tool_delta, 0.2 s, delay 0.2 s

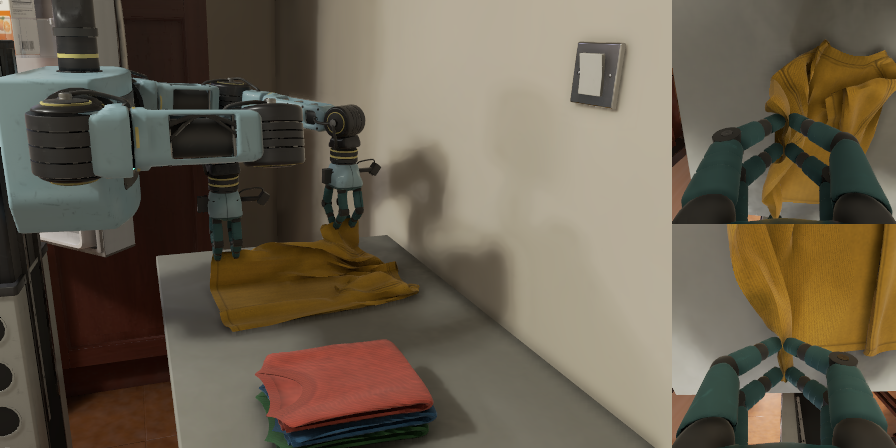R -217 434 1154, 0 100 0, 30 0 -95, 0, tips 19 -9 129, 19 7 127, -19 9 128, -19 -8 128. L 21 396 1262, 0 100 0, 48 0 -88, 0, tips 19 10 129, 19 -6 128, -19 -8 129, -19 8 128. Base. Camera 1292, 1 30 95, 100 -2 0

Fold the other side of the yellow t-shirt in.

R502528504500500496499t500516492i500476485m500474484r500526485 L497541506500501523499t500483491i500525484m500527483r500474483
